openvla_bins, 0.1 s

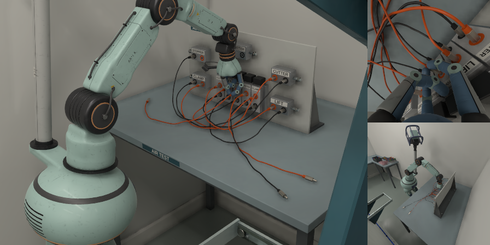R 187 -115 1800, 15 84 52, 66 -47 58, 15, tips 0 28 100, 9 -1 142, -9 -2 142. Base. Camera 778, -4 -90 -43

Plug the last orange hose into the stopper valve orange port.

128 127 128 132 129 125 1 128 128 128 128 128 128 128 128 128 128 128 128
